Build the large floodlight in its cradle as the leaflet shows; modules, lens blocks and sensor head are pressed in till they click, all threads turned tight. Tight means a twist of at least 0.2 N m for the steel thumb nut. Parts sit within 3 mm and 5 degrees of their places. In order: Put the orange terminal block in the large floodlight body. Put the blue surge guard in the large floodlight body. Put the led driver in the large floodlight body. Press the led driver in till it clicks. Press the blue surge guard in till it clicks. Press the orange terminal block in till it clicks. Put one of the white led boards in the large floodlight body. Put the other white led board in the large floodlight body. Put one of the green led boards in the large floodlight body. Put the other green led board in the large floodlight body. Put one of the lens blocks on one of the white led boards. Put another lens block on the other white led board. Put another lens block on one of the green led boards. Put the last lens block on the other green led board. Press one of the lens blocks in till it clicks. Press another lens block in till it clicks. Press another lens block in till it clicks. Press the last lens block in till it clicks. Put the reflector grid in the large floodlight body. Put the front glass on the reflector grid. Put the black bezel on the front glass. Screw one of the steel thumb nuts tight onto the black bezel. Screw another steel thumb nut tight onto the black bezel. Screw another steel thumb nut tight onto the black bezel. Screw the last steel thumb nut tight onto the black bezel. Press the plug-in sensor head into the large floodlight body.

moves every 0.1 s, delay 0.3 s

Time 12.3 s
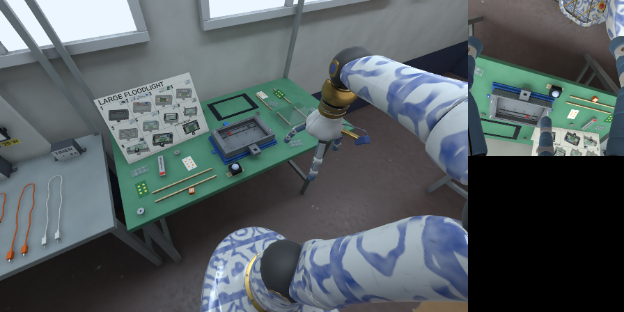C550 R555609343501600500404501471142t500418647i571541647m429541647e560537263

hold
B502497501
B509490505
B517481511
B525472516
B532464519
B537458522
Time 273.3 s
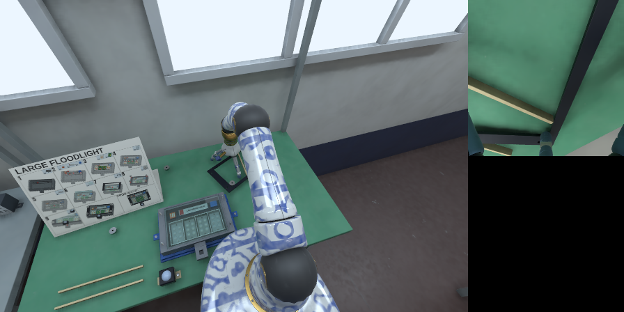C550 R496701406502600498464503593142t500400635i588551634m411551633e510585348

Rm503498502
Ri498499501m504498502
Ri497499501
R501502499m505498503
Ri498500501
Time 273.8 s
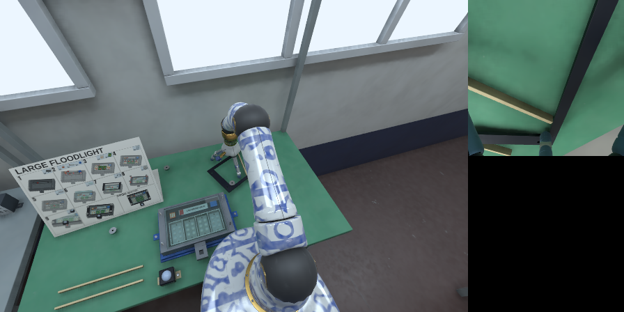C550 R496701406502600499464502593142t500400635i587550634m412550634e510584348

R500499500500500500500t500505504i496498504m506497505
R500496500499500500500t500511508i492496507m510495508
R501492499497500501500t500512509i491495508m511494509
R501487499t500512508i490494508m511494508
R501483500499498500500t500511505i489494506m511494506
R504480500499492500500t500510503i488493504m511494504
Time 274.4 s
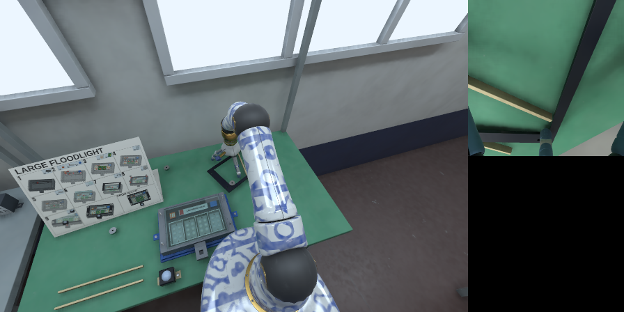C550 R496700406502600499464501593142t500404638i584548637m416548637e510583348

R508481499498486500500t500508501i495497502m506496502
R513486498498483499500i497498501m503498501
R515492498498483499500t500494498i496498501m504498501
R515497498498486500500t500496500i490494503m509495503
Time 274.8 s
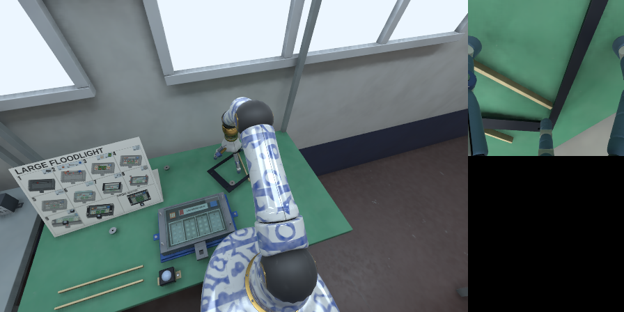C550 R497693406501600497459503591142t500419647i571541646m429541646e513580346

R512501498499490500500t500501500i499499500m501499500
R506504499499494500500t500506502i498498501m503498501
R502505500t500502500i504502498m496502498
Rt500501500
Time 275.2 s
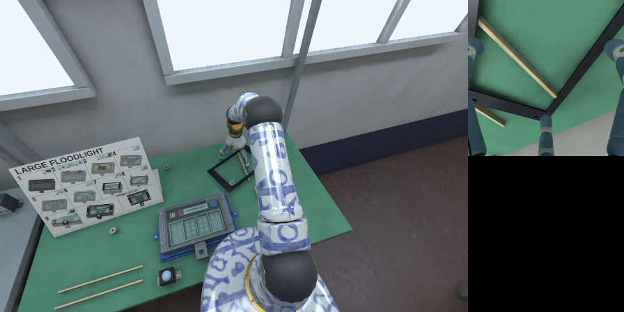C550 R503689405502600495438506578138t500419646i565537647m435538647e517577346

Ri502502499
Rm499501500
hold
R500501500
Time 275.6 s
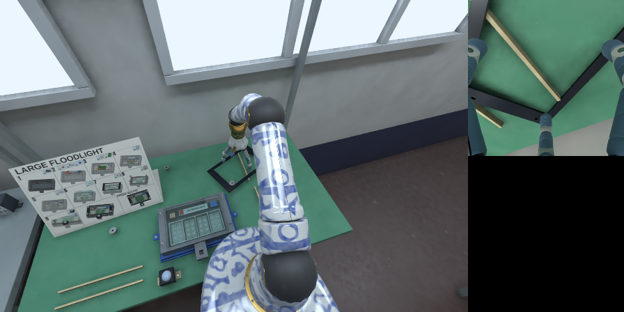C550 R505691405503600494434506575136t500423647i565537647m435538647e518578346

R499503500501500499500
R499504500502499499500
R499505500
R500505500501500500500
R500506500
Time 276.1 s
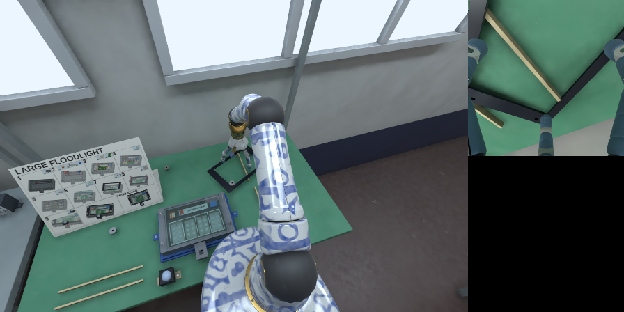C550 R504692405503600495434506575137t500423647i566538647m434539647e518578346

R500506499
R501506500
R501505500
R500505500
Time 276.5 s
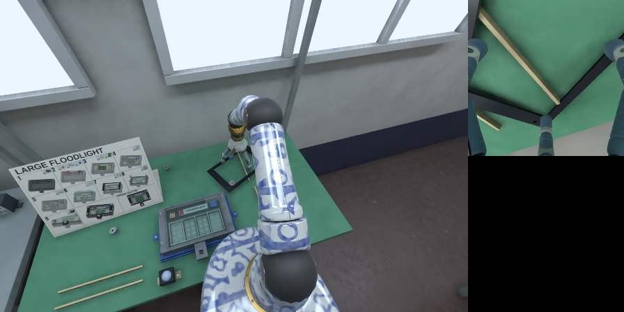C550 R504694405504600496434505575137t500423647i566538647m434539647e517579347

R500504500
R500503500
R500503500
R500503500
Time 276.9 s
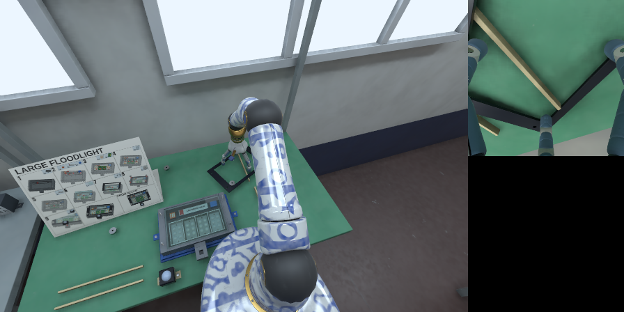C550 R504696405504600496434505575137t500423647i566538647m434539647e517580347

R500502500
R500503500
R500504500
R500500500
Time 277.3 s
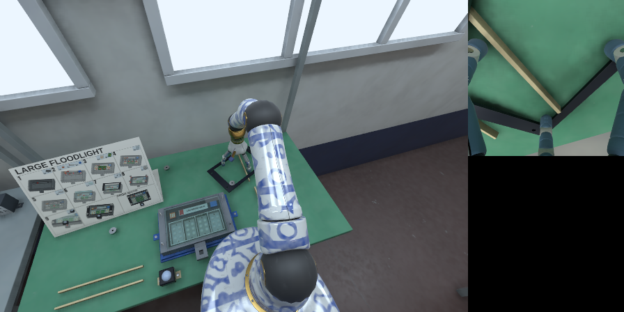C550 R504698405503600496434505575137t500423647i566538647m434539647e517581348

hold
hold
hold
hold
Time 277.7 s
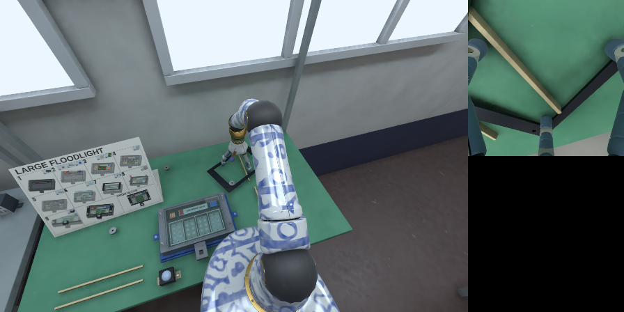C550 R504698405503600496434505575138t500423647i567539646m434539647e518582348

hold
Rt500496500i503501501m497502500
R499502500t500491498i509505498m492504498
R499503500t500490497i512506496m491505497
R499503501i511506495
R499502501i509505495m496503497
Rt500495497m496504497
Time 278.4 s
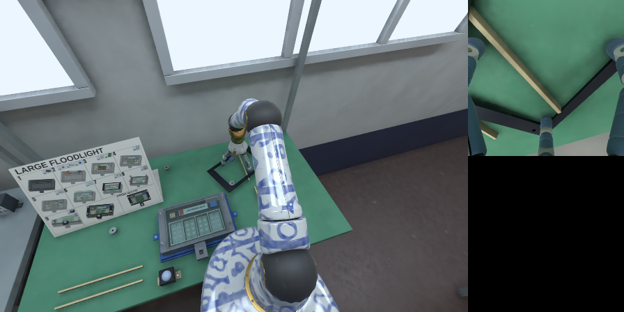C550 R504698405503600496434505575142t500419647i569540647m430541646e517582348

R499503500t500494497i507506495m496504497
Rt500493496i506506495m496505497
Ri505507496m496505497
Rt500492496m496506497
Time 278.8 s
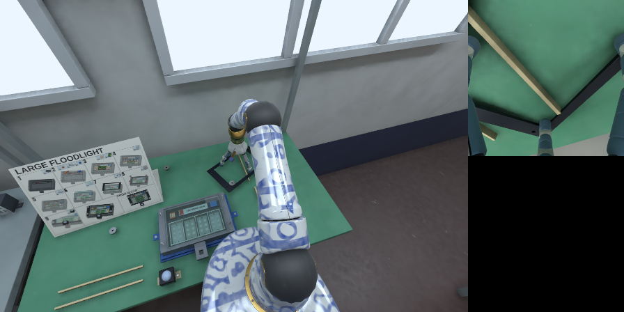C550 R504699405503600496434505575142t500417645i576541644m426541645e517582348

R499503500t500491496i504508496
Rm495507497
Rt500490495
Ri503509496m495508496
Rt500491496m495509496
Ri503510496
Rt500492497m495510496
R500500500t500490495i505511494m493511493
R499501501498500498500i505511494m493512492
R499501501497500496500i506511494m493512492
R499499501495501495500m493511493
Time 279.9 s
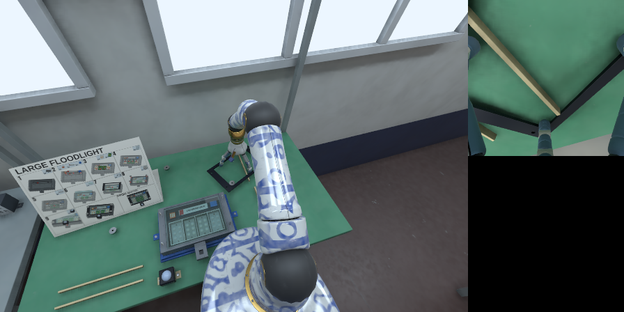C550 R504699405503600496433505574142t500417645i577542643m424541645e517583349

R498498501493501494500
R497498501493500493500
R498498501492500492500
R498498501491500493500m495510495
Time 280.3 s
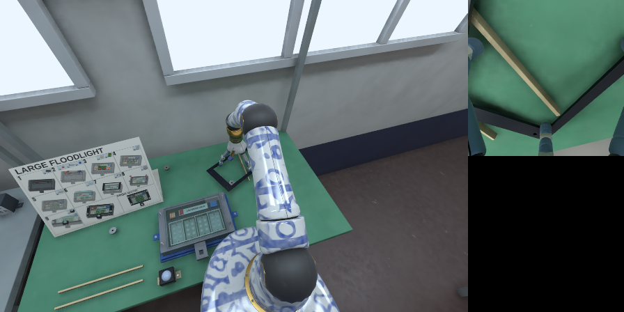C550 R504698405507599491434511574142t500420645i578545641m422545642e515585349

R498499501492500494500t500485494i502507497
R499500500495500496500
Rt500484494i501506498m496510496
R500502499t500483493i501505498
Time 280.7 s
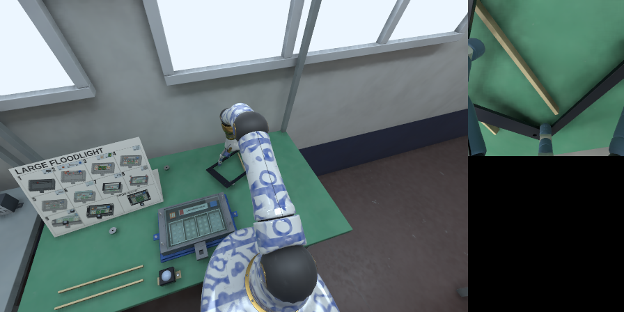C550 R504697406517597481436526572142t500421645i580547641m421545641e510593351

Ri500505499m497510496
Rt500480490i502505497m495511493
R500501499t500479490m495512493
R501499499t500478489
R501496499m495513493
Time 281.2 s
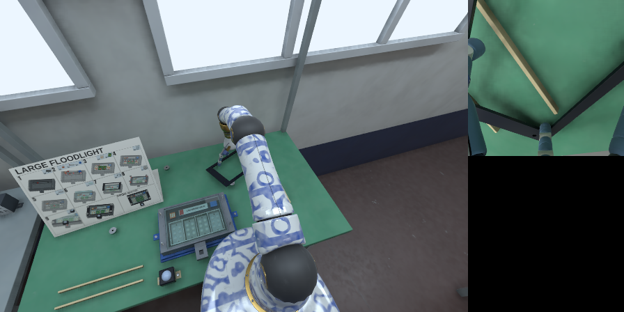C550 R503696406520596478437529572142t500421645i580547641m421544642e509596351

R500493499t500477489m494513492
R500490500t500477489i500506498m494514492
R500489500i500507498
R500487500t500476488m493515491
R500488500
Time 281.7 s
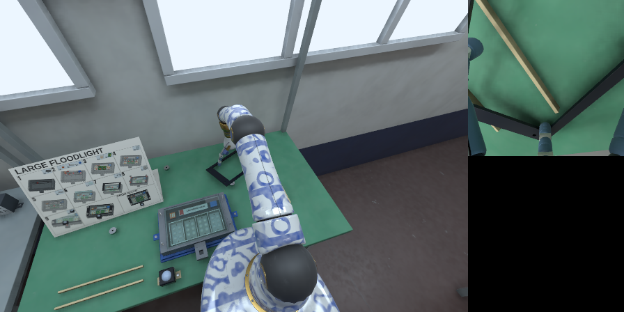C550 R503695406520595477437531571142t500420645i581545640m422544642e509596351

R500493500t500475487i499508498m492516491
R500497500i499509498m492517491
Rt500474486m492517490
Ri498509498m491518490
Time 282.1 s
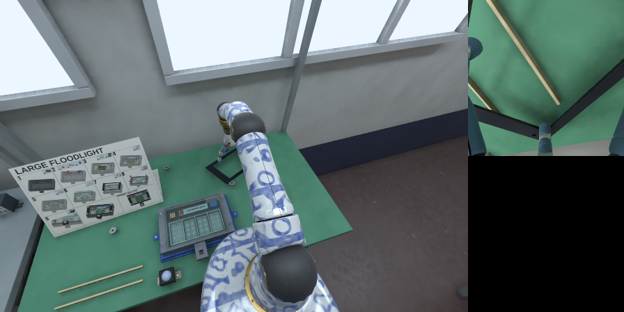C550 R503690406521595477437531571142t500419645i581544641m422543642e509593350

Rt500473485i498510497m491518489 B500501500
Rm491519489 B499507500
Rt500472484 B498517500
Ri500511497m490520488 B497527500
Rt500471483m490520487 B496535500
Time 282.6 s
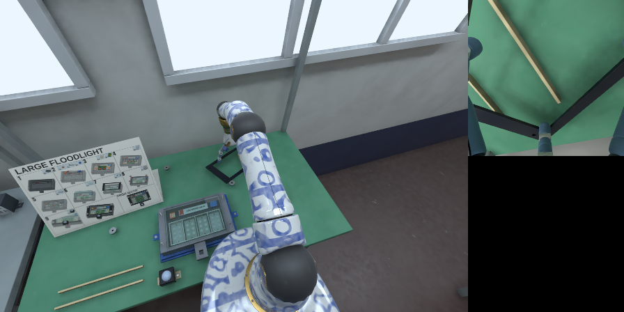C550 R503690406521595477437531571142t500419645i580544641m422543642e509592350

Rt500470483m490521487 B495541500
Ri500511497 B495544499
Rt500469482m489521486 B494546499
Rt500469482i501512496m489522486 B494544500
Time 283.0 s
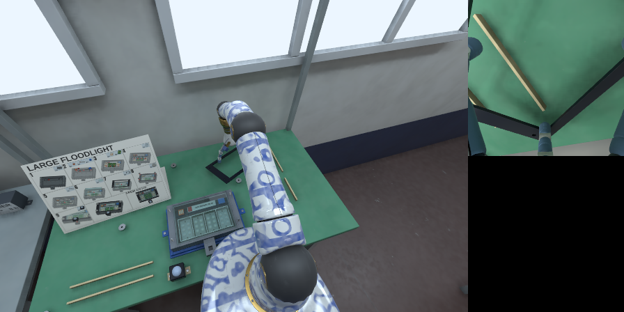C550 R503690406520595477437531571142t500419644i579545641m422543642e509592350

Rt500468481m489523485 B495540500
Rm488523485 B496534500
Rt500467480i501513495m488523484 B497526500
Rm488524484 B498516500
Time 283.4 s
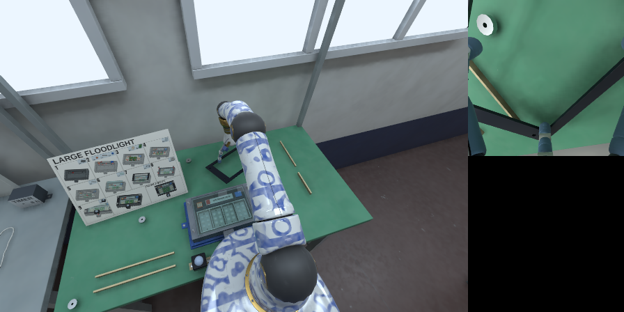C550 R503690406521595477437531571142t500419645i579545641m422543642e509592350

Rt500466479
Rm487524483
Rt500465478i502514495m487525482
Rt500464478
